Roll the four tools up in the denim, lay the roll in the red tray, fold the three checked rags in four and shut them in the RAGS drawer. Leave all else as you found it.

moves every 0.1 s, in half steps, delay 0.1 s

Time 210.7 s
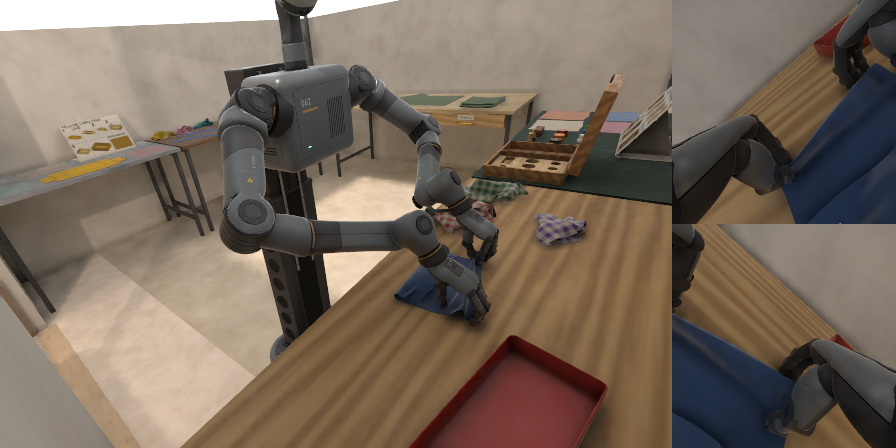C528 R555641397500600500583501444056t516511624i527583625m506583624r484583621e449570389 L581638439504600496427505568000t516464624i524450625m506451624r487453621e568576547

Rt501504500i500497500m500497500r500497500
Rt501509500i499491500m500491500r501491500
Rt501512500i499488500m500488500r501488499
R498510499t501512500i499488500m500488500r501488499
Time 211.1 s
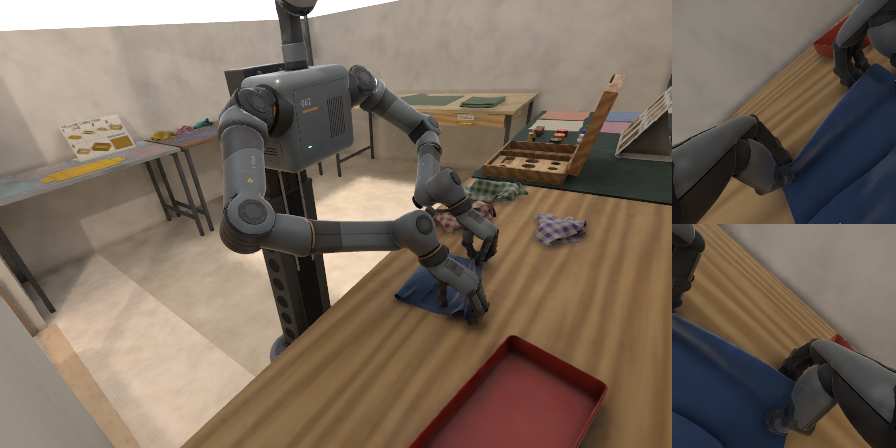C528 R555641398500600501583501444048t516513624i526577625m506577624r485577622e449570389 L581638439504600496427505568000t516464624i524450625m506451624r487453621e568576547

Rt501511500m500490500r500494500
Rt501511500i499494500m500496500r500495500
Rt501501499i500498499m500501500r501494500
Rt501506499i500495499m500498500r501492500
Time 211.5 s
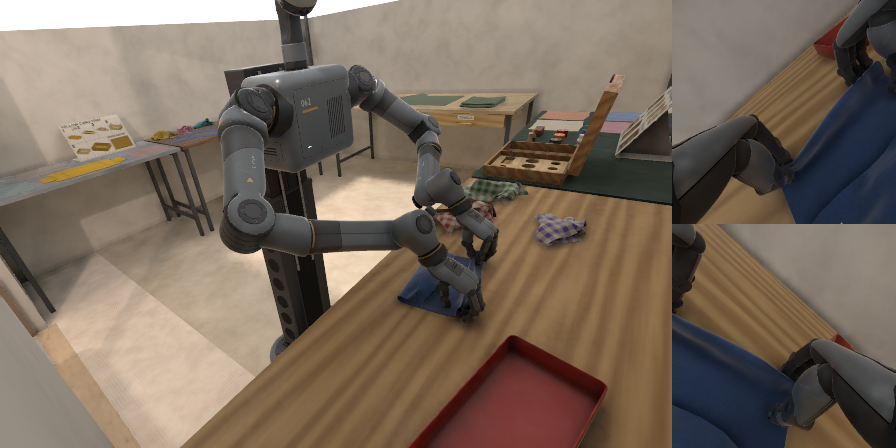C528 R555641398499600501583501444030t516521624i525567625m506567624r486568621e449570389 L581638439504600496427505568000t516464624i524450625m506451624r487453621e568576547

Rt501511498i499493499m500496500r501493500
Rm500495499
hold
Rt501507499i500497500m500497500r500497500
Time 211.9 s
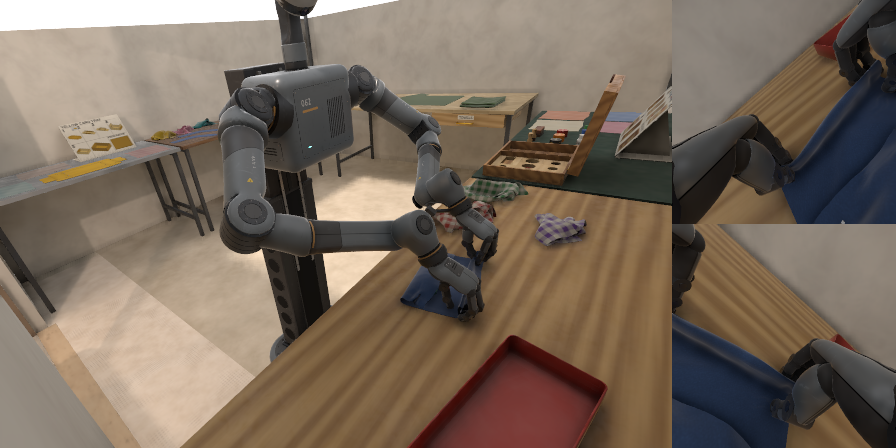C528 R555642398500600501583501444017t517528623i525560624m506563624r486560621e449570389 L581638439504600496427505568000t516464624i524450625m506451624r487453621e568576547

hold
Ri500497499m500497500r500497500
Rt500502500i500498500r500497500
Rt500500501i500499500
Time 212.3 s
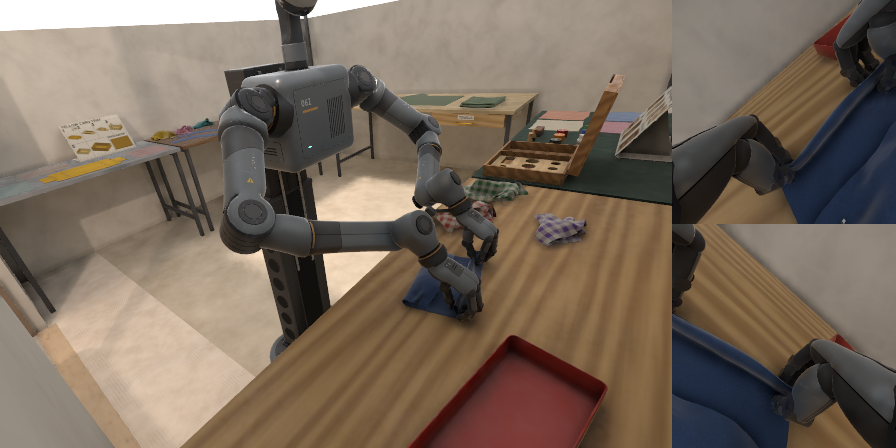C528 R555642398500600500583500444011t517532622i524557623m506560624r487557621e449570389 L582638439504600496427505568000t516464624i524450625m506451624r487453621e568576547

Rt500499501i500500501r500498500
Rr500498500
Rm500499500r500498500
hold
Rm500499501r500499500
Rr500499500
hold
Rt500502500i500498500m500498500r500499500
Rt501510498i499494498m500496499
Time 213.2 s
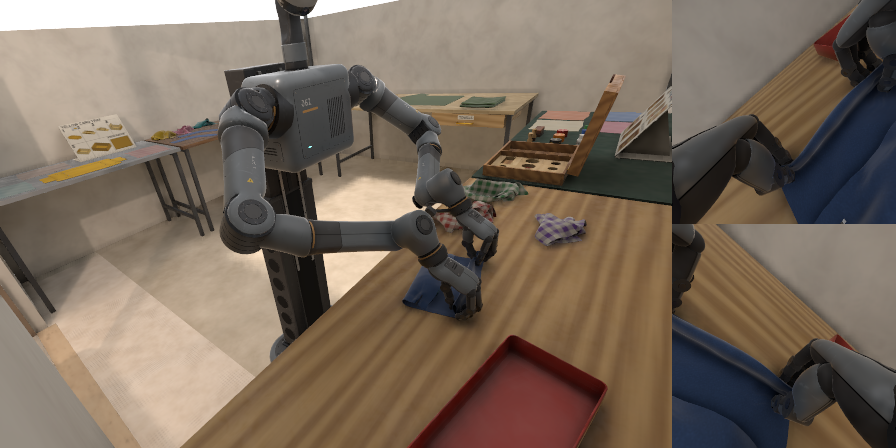C528 R555641398500600500583500444010t517531623i524557624m506558625r487552621e449570389 L582638439504600496427505568000t516464624i524450625m506451624r487453621e568576547

Rt502519494i499489496m500493497r500499500
Rt503524491i499487495m500492497r500498500
Ri499488495
Ri499487495r500498500
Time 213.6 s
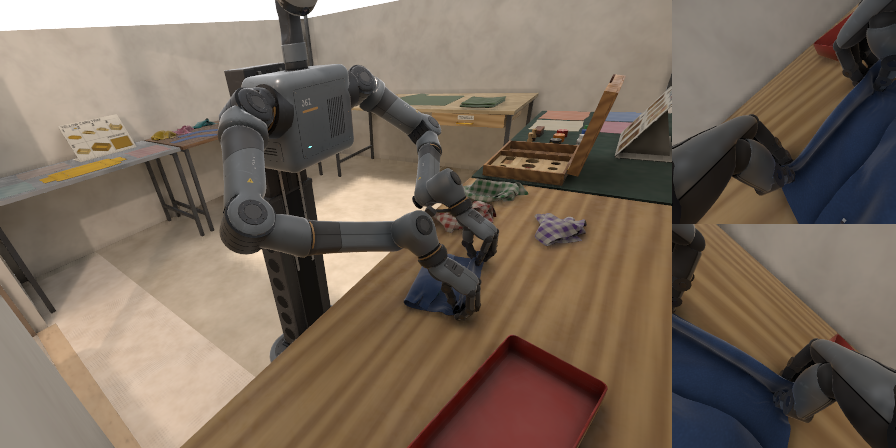C528 R555642398500600500583500444000t517538622i524553624m506552623r487551621e449571389 L582638439504600496427505568000t516464624i524450625m506451624r487453621e568576547

Rt502520492m500496498r500498500
Ri499486495m500495498
hold
Rt503521491i499486494m500495498r500499500
Rt503522491i499486494m500494498r500499500
hold
Ri499485494
R496508499t503523491
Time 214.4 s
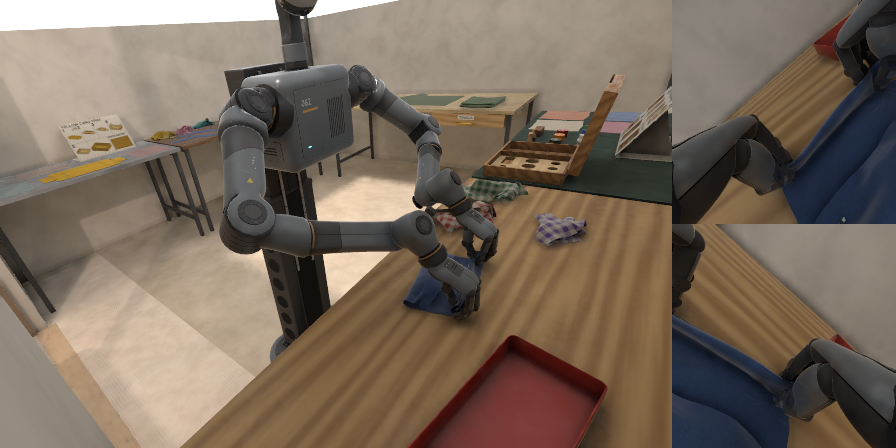C528 R555642398500600500583500444000t517538622i524552624m506551623r487548621e449571389 L582638439504600496427505568000t516464624i524450625m506451624r487453621e568576547

R494504500497500497500m500494497 L500502500498500499500
R492498501495500496500t503524490i499485493 L500500500497500497500
R490490502494498492500i499484493 L500496500495500496500
R488484505493498489500m500493497e478494495 L500492503495500493500
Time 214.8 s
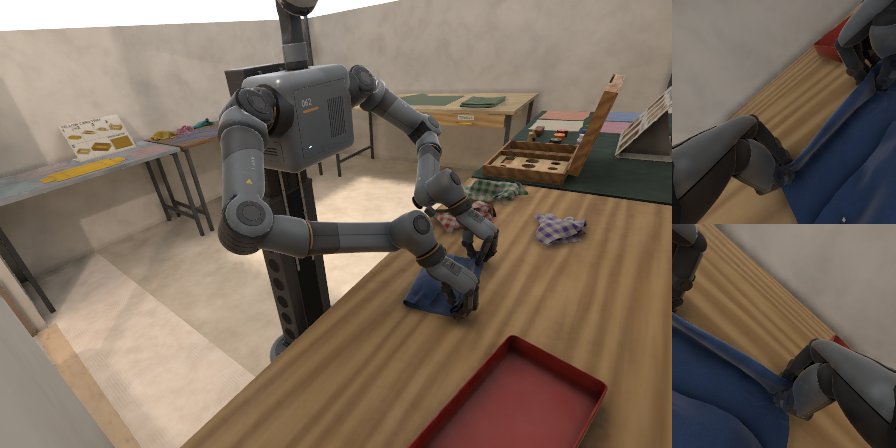C528 R554641398502600499583498444000t517538623i524552625m506551624r487548621e448571389 L582638439505600495427507568000t516464624i524450625m506451624r487453621e568576547

R485484506493498489500 L499490504495500493500
R486482507493498489500t503524490 L496490505494500495500
R486484507495498490500i499484493 L495488506494500495500
R485486508494498492500t503525490 L494484508495500493500
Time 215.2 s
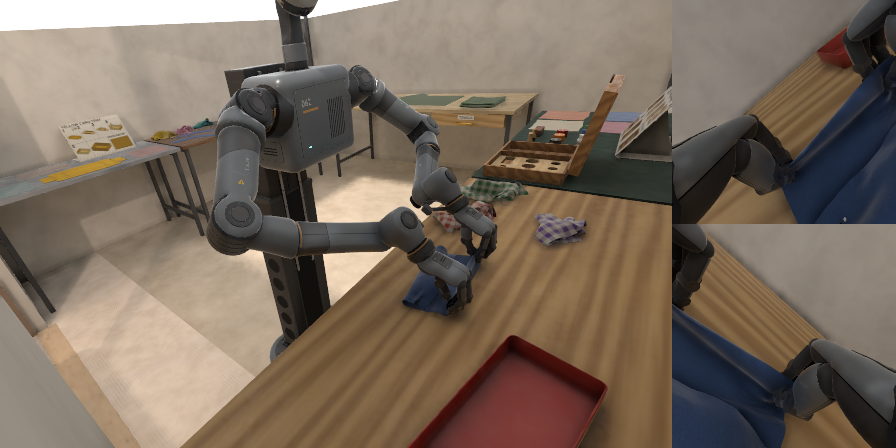C528 R552637399510599494583488446000t517537623i524551625m506550624r487548621e443570388 L581636439509599491428512568000t516464624i524450625m506451624r487453621e568576549

R485484508494498492500 L492484509494498492500e501494514
R482486509495498493500i499483493 L491484511492498494500e500494516
R482488509495498493500t503525489m500492496 L489486509494500495500e497498516
R482488509496500492500 L489488509495500493500
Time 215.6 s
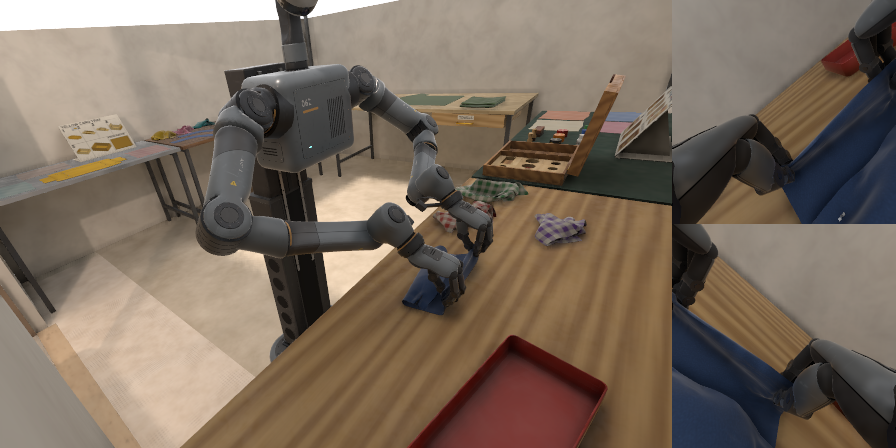C528 R549633401516598490583481448000t517538623i524552625m506550624r487548621e438570388 L580632441514598486428519567000t516464624i524450625m506451624r487453621e567576553

R482490509496500492500t503526489 L487490512495500493500
R483490511494498492500i499483492 L486492514495500493500
R481490510494498492500 L484492516494500492500
R481492510495500493500 L484492516495500493500
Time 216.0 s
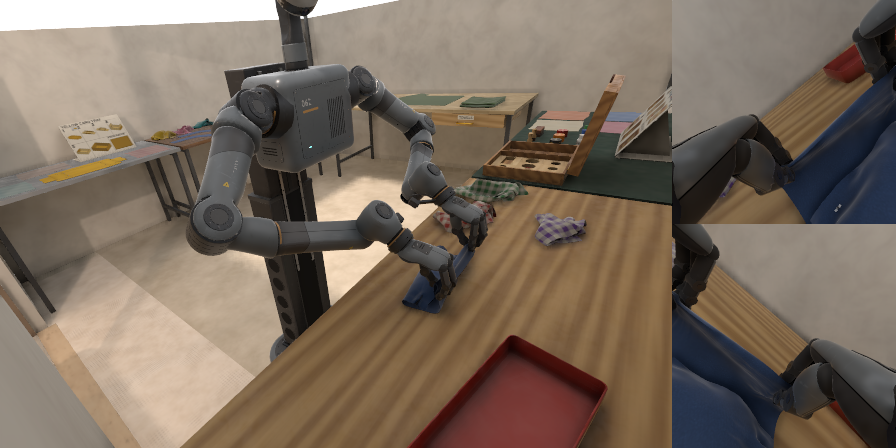C528 R545630403522597487582474449000t517538623i524551625m506550624r487548621e433570389 L577629443518597482429525566000t516463624i524450625m506451624r487453621e566576556

R485496508497500495500 L486494514495500496500
R489500504 L491498511497500497500
R494500500498500499500
hold
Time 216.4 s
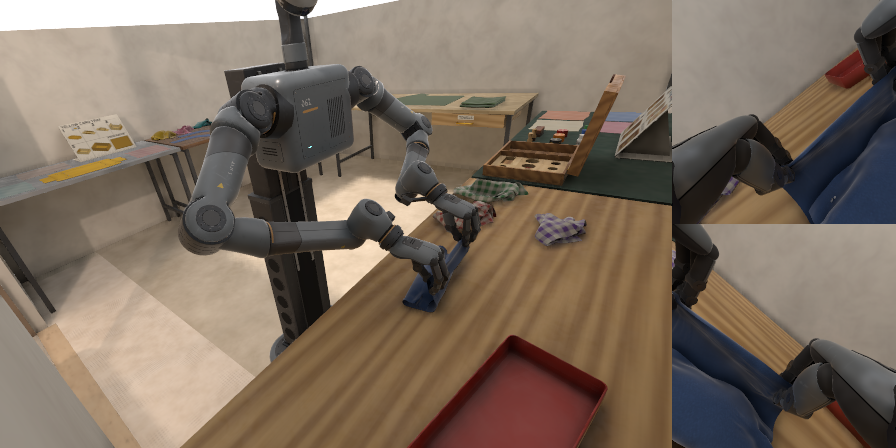C528 R543629405526595485581470451000t517538623i524552625m506550624r487548621e429570390 L574627445522595479430530565000t516463624i524450625m506451624r487453621e564577559

L502504501
hold
L499504502
R497504497498498499500 L495504503500500497500
R494504498497498497500 L490504505498498496500
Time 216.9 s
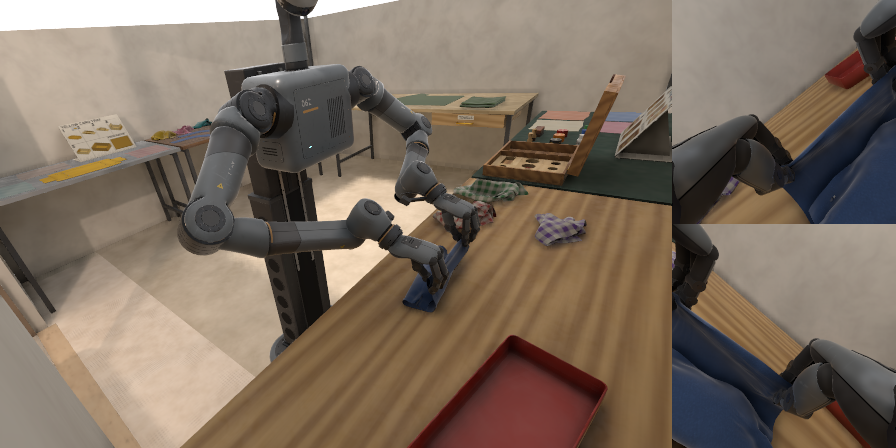C528 R542628405527595484581469451000t517538623i524551625m506550624r487548621e429570390 L574627445522595479430531565000t516463624i524450625m506451624r487453621e564577559

R494504498497498495500 L486504507497496495500
R493504499497496495500 L482504509494496495500
R490504499495496493500 L479504509494496495500
R489504501496496492500 L481504510495496493500
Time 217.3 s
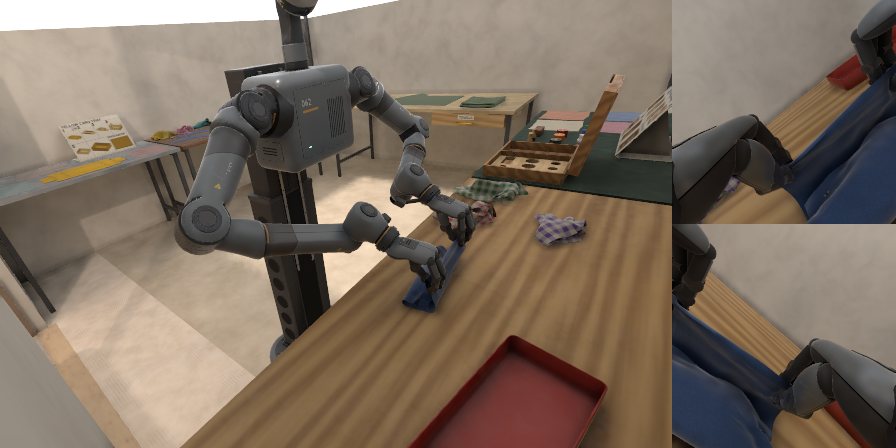C528 R541628405530594483581465453000t517538623i524551625m506550624r487548621e427570390 L571627447526594476430535562000t516463624i524450625m506451624r487453621e562579560

R489504501496496492500e487494500 L481506510495496493500
R490504499495496493500 L479506509495496493500e490508502
R489506501497496495500 L481506510495494493500
R486508504497496495500 L483506511495494493500
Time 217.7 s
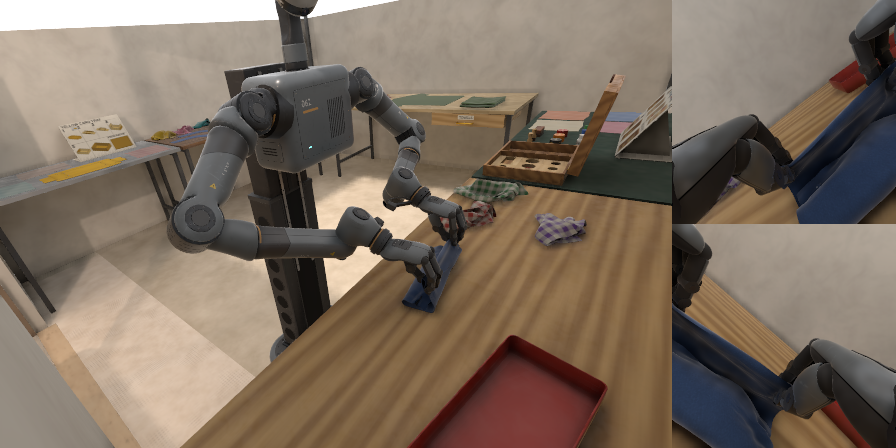C528 R540628406536591481581459457000t517538623i524551625m506550625r487548621e423569391 L566627449531591474430541559000t516463624i524450625m506451624r487453621e559581561

R485508506496494492500 L481510513497496495500
R483508504496496492500 L481510510494496495500
R483510504495496493500 L482508509494496495500
R483510504495496493500 L483510511495496493500
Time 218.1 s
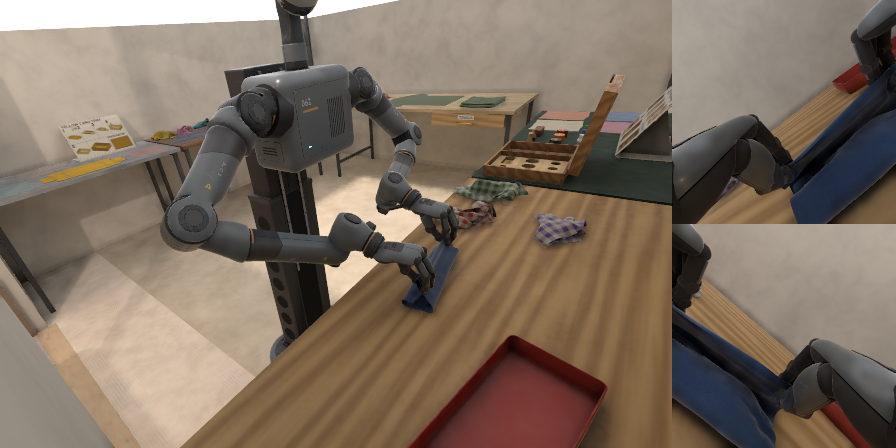C528 R537629407541589480580455461000t517538623i524551625m506550625r487548621e420569392 L563628450535589472430545555000t516463624i524450625m506451624r487453621e556584562

R484512507498498493500 L483512511495498493500
R484512507498500493500 L483512511495500493500
R485510506497500495500 L483510511497500495500
R484510507497500495500 L483510511497500495500
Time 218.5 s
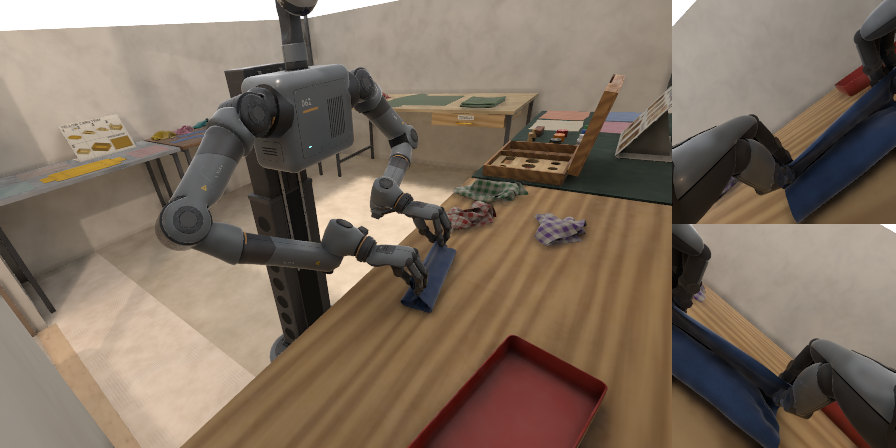C528 R533631409546586479578449463000t517538623i524551625m506550625r487548621e416570394 L559630453541586469432551552000t516463624i524450625m506451624r487453621e553586563

R484512507496500492500 L484512510495500493500
R486514507496500492500 L487514510495500493500e497502500
R488512505 L488512508
R492508504498500499500 L492508506498500499500
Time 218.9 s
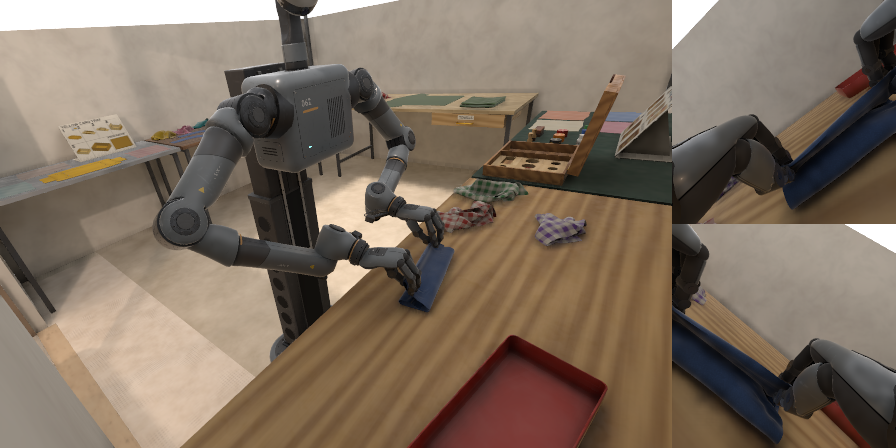C528 R530633411551583477575444465000t517538623i524551625m506550625r487548621e414571396 L555632455545583466434556550000t516463624i524450625m506451624r487453621e551587564

R496506502 L496506505498500499500
hold
hold
R500502497
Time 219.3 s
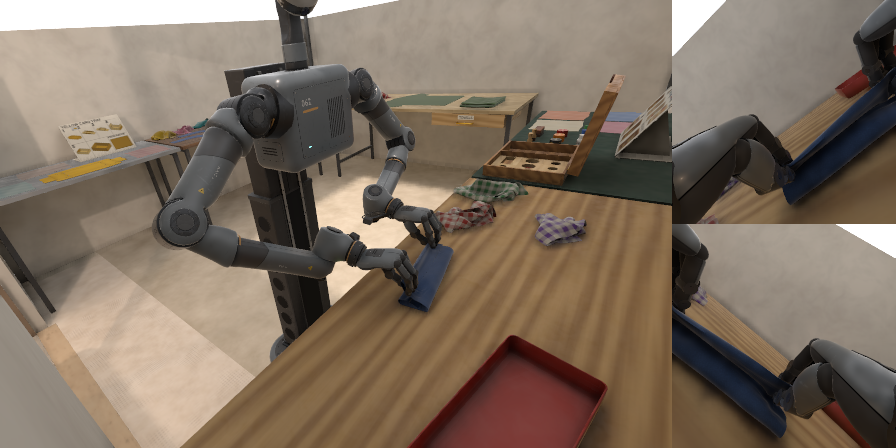C528 R529633412552582476575443465000t517538623i524551625m506550625r487548621e413571397 L554633456546582465435557549000t516463624i524450625m506451624r487453621e550587564

R498502499 L500502500
R494504500500502497500 L497504500
R493506502498502496500 L495506503500500497500
R492506504 L493506505498500496500
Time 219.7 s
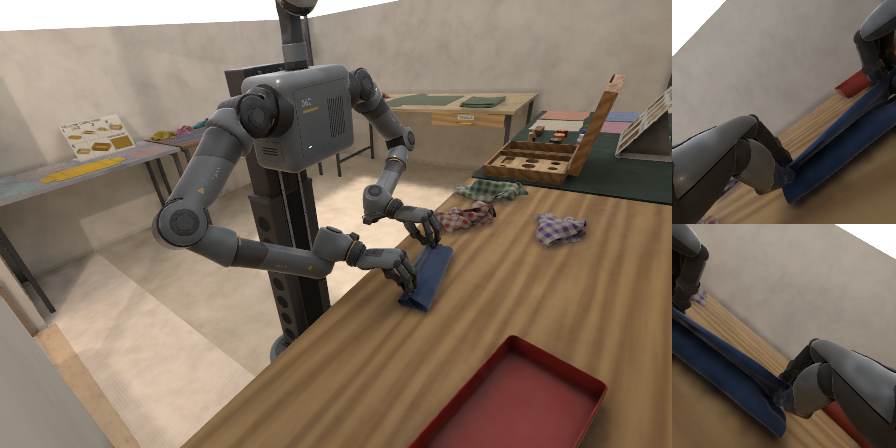C528 R529634412552582476574443465000t517538623i524551625m506550625r487548621e413571397 L554633456546582465434557549000t516463624i524450625m506451624r487453621e550587564

R492506504498500499500 L493506505497500497500
R492506504498500496500 L495508503
R493506505 L495506503500500497500
L496504502
